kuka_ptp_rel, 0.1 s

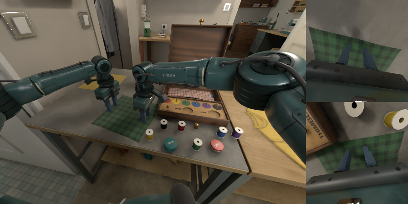R joints 104 -13 -112 59 -64 77 167, 469 126 19, -1 0 -100, -99 17 1, 34. L joints 84 53 -81 89 86 -95 -64, 505 307 17, 0 1 -100, 98 -18 0, 34. Torso joints 248. Base. Head 12 38. Camera 114 18 388, 77 16 -61, 21 -98 0

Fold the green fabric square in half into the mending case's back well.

R: PTP_REL {A1 -0.14, A2 0.04, A3 -0.11, A4 0.11, A5 -0.09, A6 -0.18, A7 0.05}
L: PTP_REL {A1 -0.16, A2 -0.03, A3 -0.05, A4 -0.01, A5 -0.10, A6 0.17, A7 0.01}
